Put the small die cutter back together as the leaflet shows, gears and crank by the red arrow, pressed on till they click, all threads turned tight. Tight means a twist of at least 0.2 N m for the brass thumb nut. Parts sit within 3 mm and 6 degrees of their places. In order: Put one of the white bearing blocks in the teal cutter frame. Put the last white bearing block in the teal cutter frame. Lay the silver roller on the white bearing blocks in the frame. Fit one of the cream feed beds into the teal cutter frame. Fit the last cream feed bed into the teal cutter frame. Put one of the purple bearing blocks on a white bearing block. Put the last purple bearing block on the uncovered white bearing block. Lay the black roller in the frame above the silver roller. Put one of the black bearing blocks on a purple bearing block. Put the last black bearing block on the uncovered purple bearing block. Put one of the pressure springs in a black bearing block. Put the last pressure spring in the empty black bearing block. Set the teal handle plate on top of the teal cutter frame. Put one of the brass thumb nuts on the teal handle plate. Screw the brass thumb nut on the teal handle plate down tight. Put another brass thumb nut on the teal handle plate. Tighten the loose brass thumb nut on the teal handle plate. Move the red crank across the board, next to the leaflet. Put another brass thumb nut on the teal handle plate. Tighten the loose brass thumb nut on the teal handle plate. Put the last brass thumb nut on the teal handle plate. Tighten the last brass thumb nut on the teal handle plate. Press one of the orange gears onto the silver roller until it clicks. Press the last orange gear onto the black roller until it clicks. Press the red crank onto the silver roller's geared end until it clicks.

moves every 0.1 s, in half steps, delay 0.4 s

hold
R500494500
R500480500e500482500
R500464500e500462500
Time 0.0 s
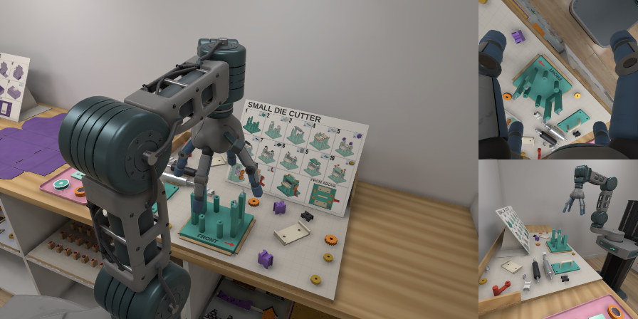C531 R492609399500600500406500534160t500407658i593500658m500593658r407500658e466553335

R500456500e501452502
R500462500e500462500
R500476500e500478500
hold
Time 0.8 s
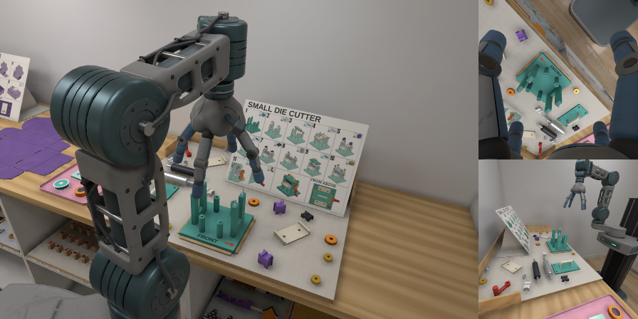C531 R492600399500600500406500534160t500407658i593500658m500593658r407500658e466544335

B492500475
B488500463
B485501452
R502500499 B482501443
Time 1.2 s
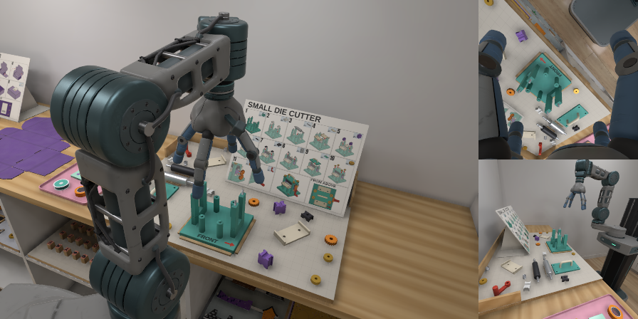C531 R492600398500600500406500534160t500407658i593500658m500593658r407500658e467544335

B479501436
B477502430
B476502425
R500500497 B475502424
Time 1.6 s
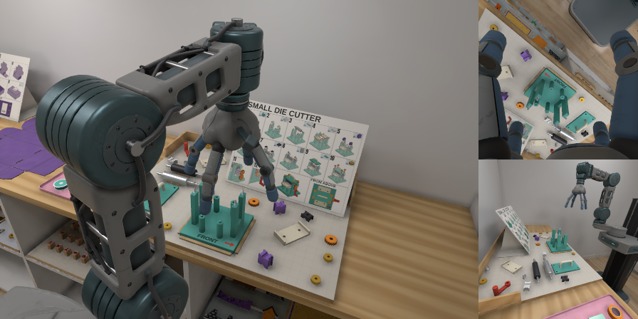C531 R500600384500600500411500546160t500407658i593500658m500593658r407500658e467544326

B475502424
B476502425
B477502429
R501500503 B478502435
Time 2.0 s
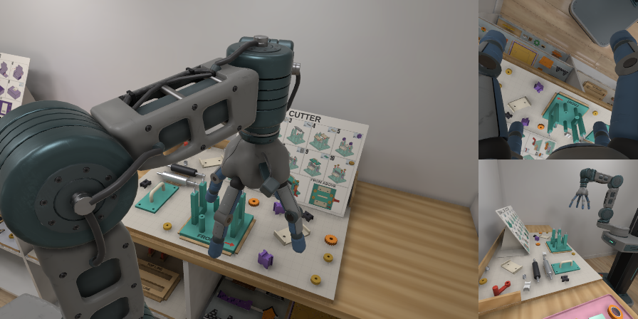C531 R510600356500600500423500564160t500407658i593500658m500593658r407500658e465544308

B480501441
B484501451
B487501460
B491501470
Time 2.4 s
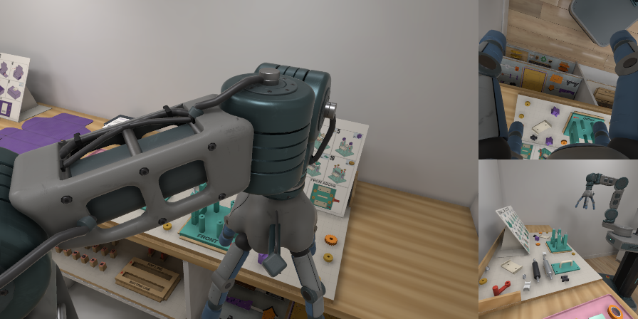C531 R513600325500600500439500579160t500407658i593500658m500593658r407500658e459544288

R499498502 B494501482
R501500504 B499500493
B509500492
B522500481
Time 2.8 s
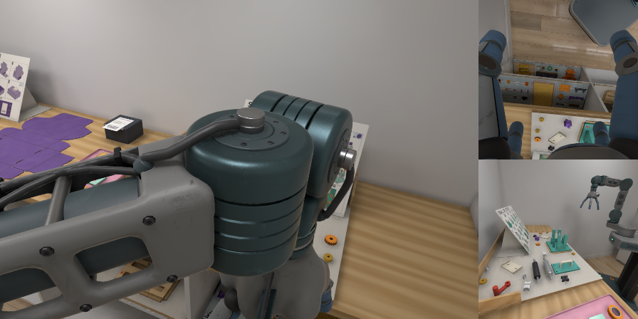C531 R512600306500600500451500587160t500407658i593500658m500593658r407500658e452544276

R504502501 B535499467
B546498455
R502502499 B555498449
B560497446
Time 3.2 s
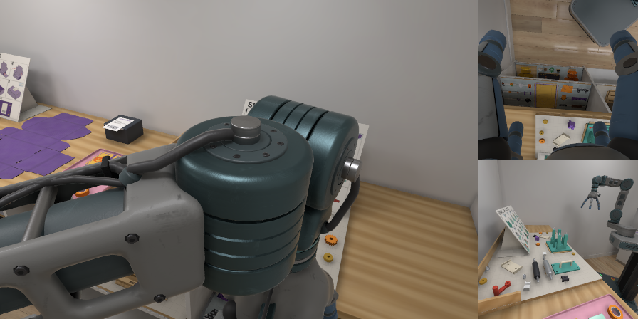C531 R513600304500600500454500589160t500407658i593500658m500593658r407500658e451544274

B562497443
R500500498 B561497444
B556497450
B549498456
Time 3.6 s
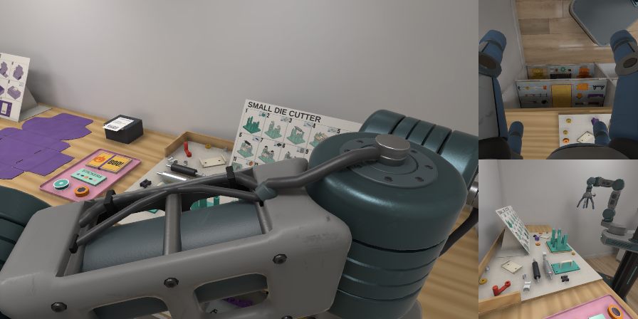C531 R534600298500600500465500594160t500407658i593500658m500593658r407500658e467544277

B539498466
B527499477
B514499489
R496496502 B505499502
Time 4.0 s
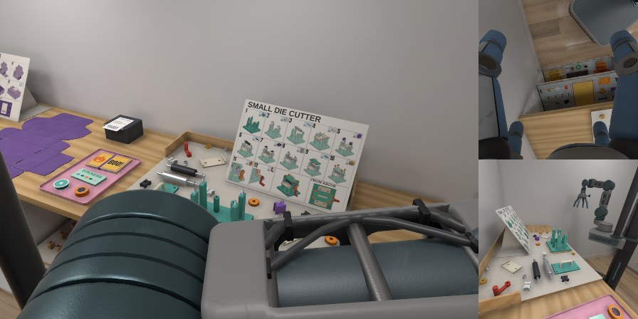C531 R558600287500600500481500598160t500407658i593500658m500593658r407500658e488544277

B503500512
B505500522
B509500530
R500500502 B512500538
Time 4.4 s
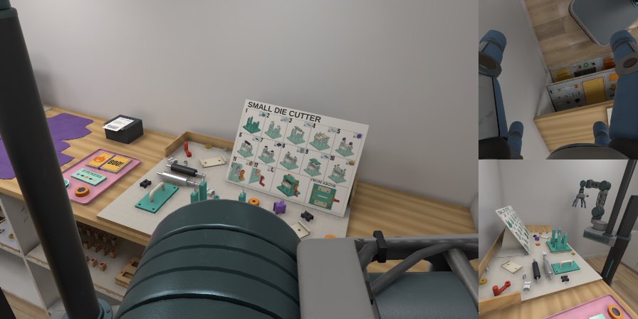C531 R567600281500600500487500599160t500407658i593500658m500593658r407500658e498544275

B514500546
B517500554
R500500502 B519501561
B521501568
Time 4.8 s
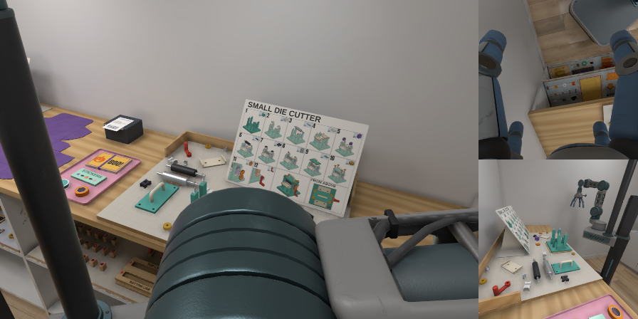C531 R571600290500600500480500598160t500407658i593500658m500593658r407500658e502544278

B523501572
B525501576
B525502580
B526502583
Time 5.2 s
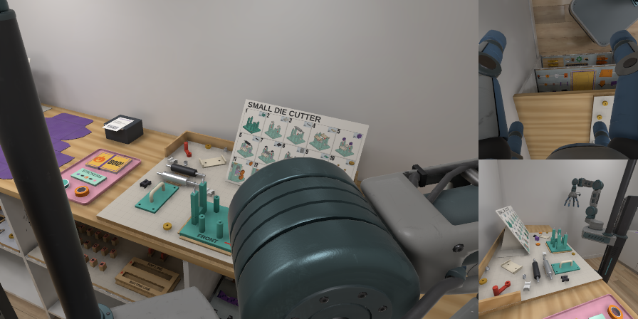C531 R579600311500600500464500593160t500407658i593500658m500593658r407500658e513544287

R499500502 B526502583
B526502582
B526502582
B526502579
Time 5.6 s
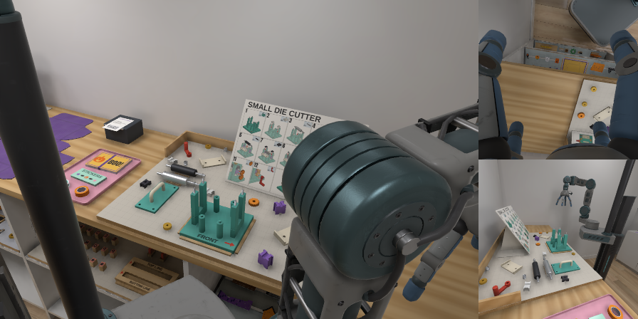C531 R584600342500600500444500583160t500407658i593500658m500593658r407500658e525544303

B524502575
B523502570
B521502565
B519501558
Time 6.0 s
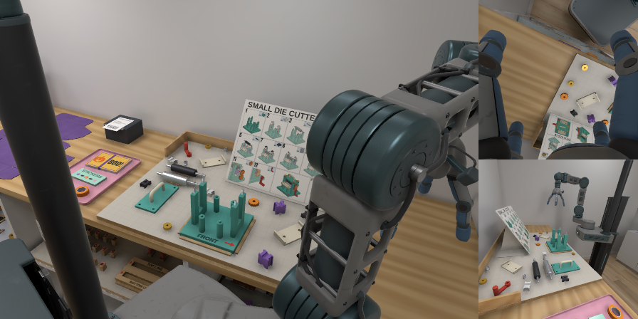C531 R582600375500600500425500566160t500407658i593500658m500593658r407500658e534544323

B517501551
R500498497 B514501543
B511501536
B509501526
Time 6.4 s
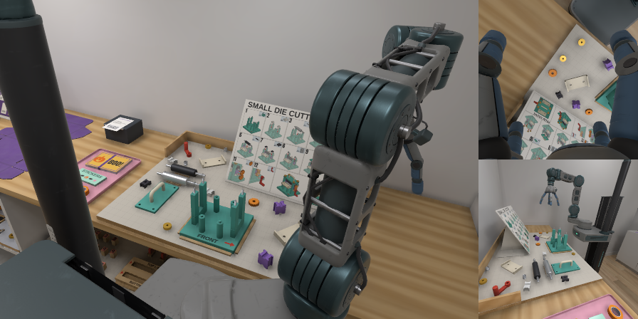C531 R574600402500600500413500549160t500407658i593500658m500593658r407500658e538544342

R501500497 B506500518
B503500508
R501500497
hold
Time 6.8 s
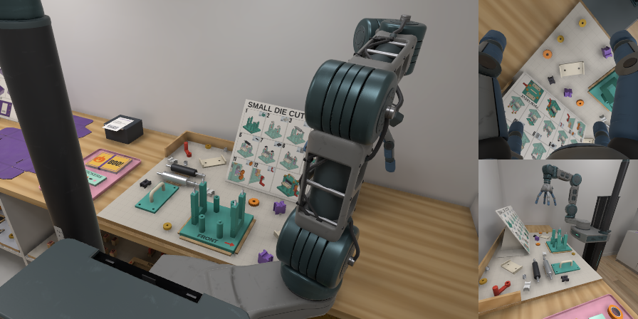C531 R566600417500600500407500538160t500407658i593500658m500593658r407500658e538544354

hold
hold
R496504512500502500500t500508500i492500500m500492500r508500500e460502511
R485510514500506500500t500512500i488500500m500488500r512500500e417508522
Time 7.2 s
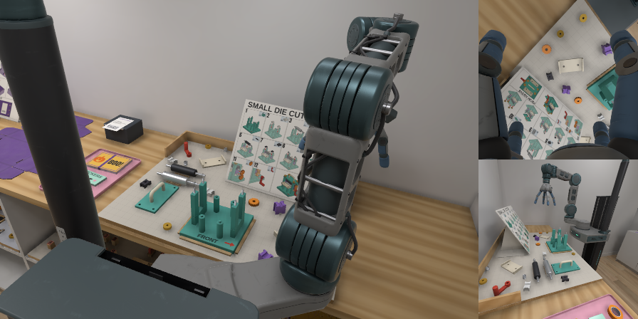C531 R565600419500600500407500536160t500407658i593500658m500593658r407500658e538544357

R472514513500506500500t500511500i489500500m500489500r511500500e420510520
R470508509499506498500t500511499i490500499m500490499r510500499e448506511
R459522521499514498500t500511500i489500500m500489500r511500500e469504510
R431546544499522498500t500511500i489500500m500489500r511500500
R413566560499526498500t500512500i489500500m500489500r511500500
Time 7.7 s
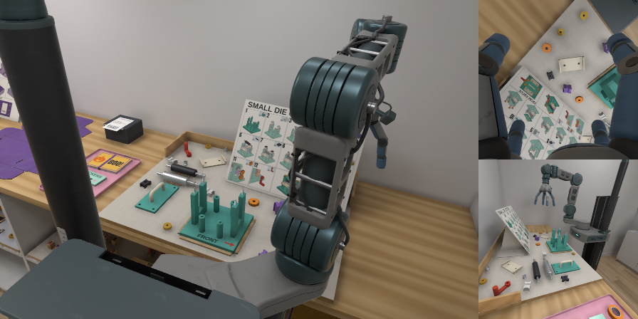C531 R564602421499600500407499538153t500414658i587500658m500587658r413500658e531544359

R409570562500528500500t500511500i489500500m500489500r511500500
R408570560500528500500t500511500i489500500m500489500r511500500
R406570561502528499500t500512500i489500500m500489500r511500500
R406570561503528501500t500512500i489500500m500489500r511500500
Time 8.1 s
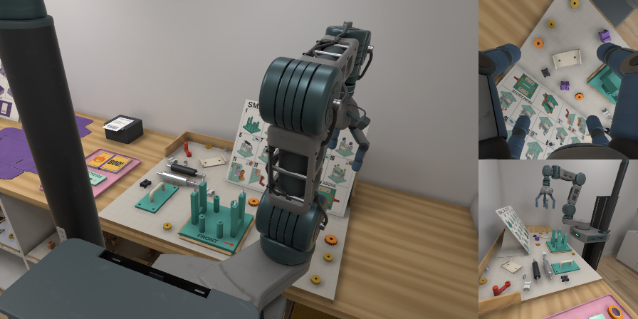C531 R555608426500600500412500547126t500428658i573500658m500573658r427500658e522545362

R408570560503528501500t500512500i488500500m500488500r512500500
R408570560501528502500t500512500i488500500m500488500r512500500
R407570563501528502500t500512500i488500500m500488500r512500500
R407570563501530502500t500507500i487500500m500487500r513500500
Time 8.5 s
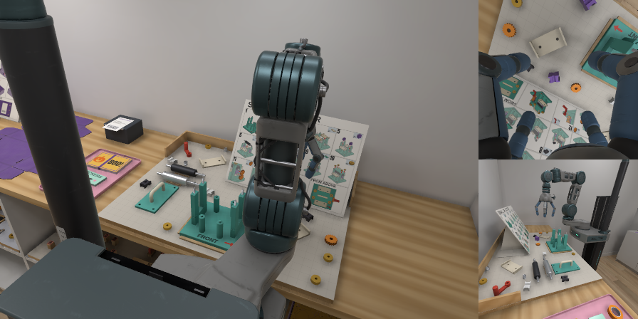C531 R536623439501600499423501564099t500443658i561500658m500561658r439500658e519545370

R406570561503528501500t500506500i488500500m500488500r512500500
R406570561503528501500t500504500i494500500m500494500r506500500
R406570561503528501500t500503499i497500499m500497499r503500499
R409568562504528502500t500501500i498500500m500498500r502500500
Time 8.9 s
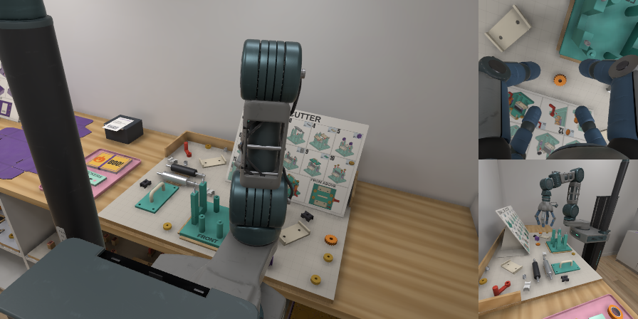C531 R517637452501600499438501578070t500458658i547500658m500547658r453500658e513544386

R412566560504528502500
R429554549501522502500i499500500m500499500r501500500
R449538535501516502500
R473520517
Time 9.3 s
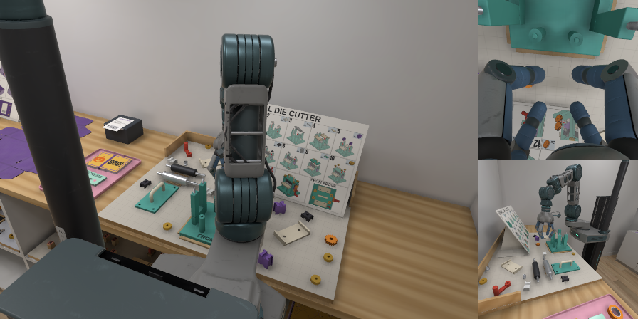C531 R497652464501600499455501589054t500464657i537500658m500537658r463500658e503546406

R490506506
hold
hold
hold
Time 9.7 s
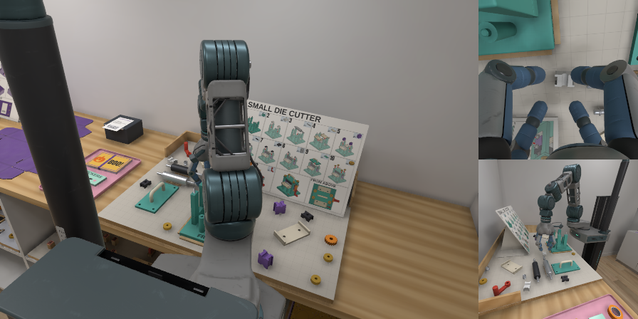C531 R482663474501600499470501595052t500464658i535500658m500535658r465500658e493552420

R503516501
R503532501t500501500i499500500m500499500r501500500
R501536502500502500500t500504498i494500498m500494498r506500498
R501528502t500504500i497500500m500497500r503500500
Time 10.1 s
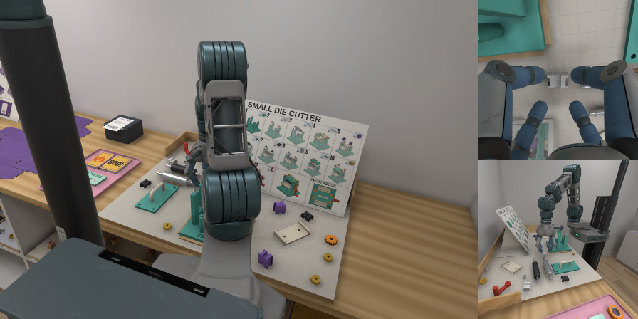C531 R481664475500600500471500596052t500464658i535500658m500535658r465500658e493553421

R500522500t500503499i496500499m500496499r504500499
R502520499t500501501i500500501m500500501r500500501
R500512500t500502499i496500499m500496499r504500499
R500504500t500499500i501500500m500501500r499500500
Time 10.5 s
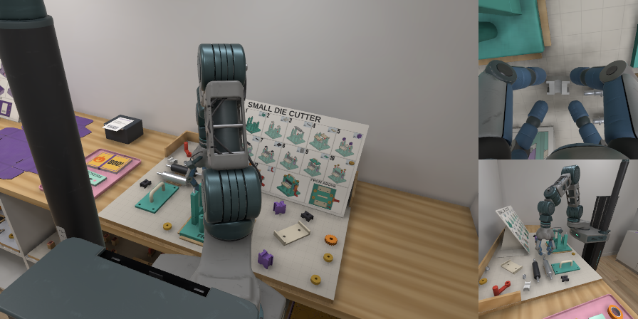C531 R481670475500600500472500596047t500467657i533500657m500533657r467500657e492555424

Rt500499500i501500500m500501500r499500500
Rt500503501i497500501m500497501r503500501
Rt500506501i497500501m500497501r503500501
Rt500504500i496500500m500496500r504500500
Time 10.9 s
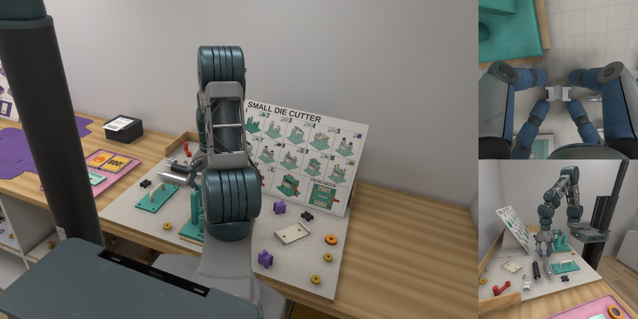C531 R481673475500600500472500596042t500469657i530500657m500530657r470500657e492556426

Rt500505500i495500500m500495500r505500500
Rt500502499i496500499m500496499r504500499
Rt500505498i492500497m500493497r508500497
Rt500507497i489500495m500490495r511500495
R500492500
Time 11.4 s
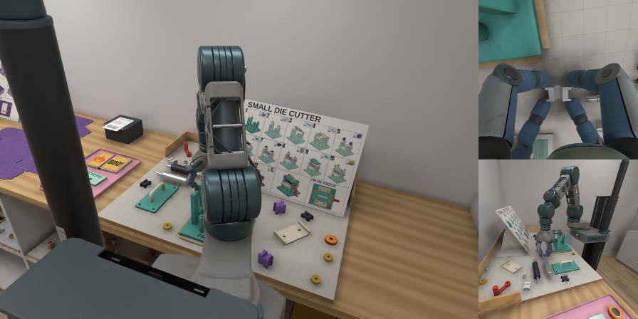C531 R481673475500600500472500596036t500473658i528500658m500528658r472500658e492556426

R500482500t500505498
R502468499m500492497
R502460499
R500462500
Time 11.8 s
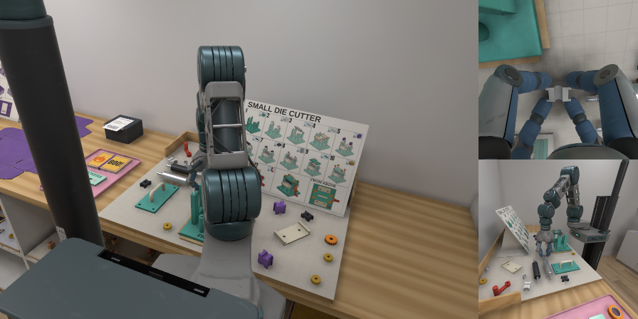C531 R481673475500600500472500596032t500475657i526500657m500525657r474500657e492556426

R500470500
R500482500
hold
hold
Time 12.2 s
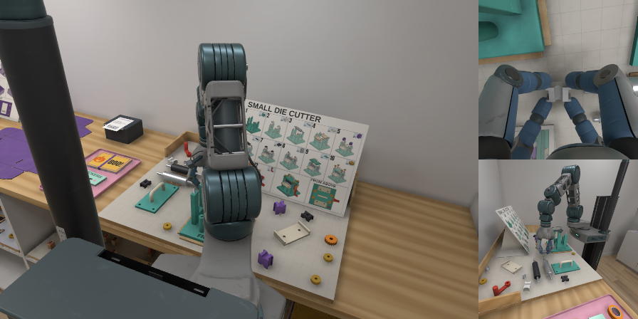C531 R482667475500600500472500596031t500475657i526500657m500525657r474500657e492554423

hold
R498482494500514500500
R497462488500530500500
R494438480500548500500
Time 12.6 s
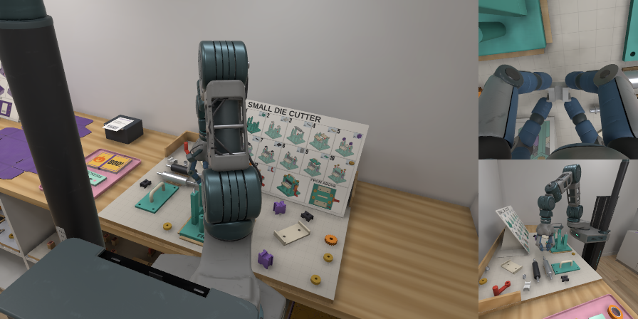C531 R482663475500600500472500596031t500475657i526500657m500525657r474500657e493552420

R494424475500560500500
R494418471500566500500
R490420466500568500500
R488432458498570501500
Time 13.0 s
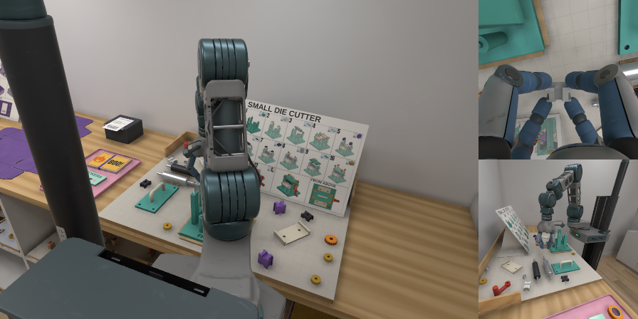C531 R481658474500600500486500599031t500475657i526500657m500525657r474500657e493551418

R487448449497570499500
R486466436497568499500
R481482425499568498500
R481492417500568500500
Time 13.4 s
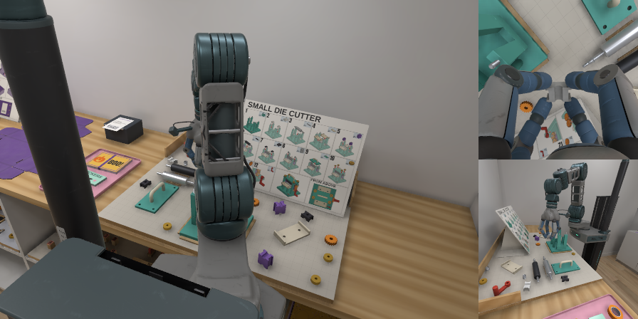C531 R479641467500600501533499594031t500475657i526500657m500525657r474500657e493546404

R484500418498566501500
R500512436498554501500
R517524459497538499500
R517528482497520499500
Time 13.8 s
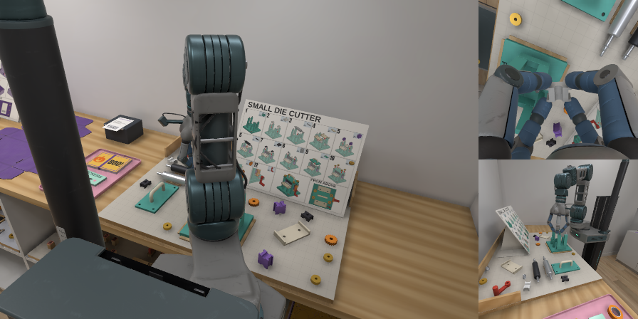C531 R476635453500600501575499567031t500475657i526500657m500525657r474500657e491544389

R508526495
R500518500500500500500
hold
R500500500
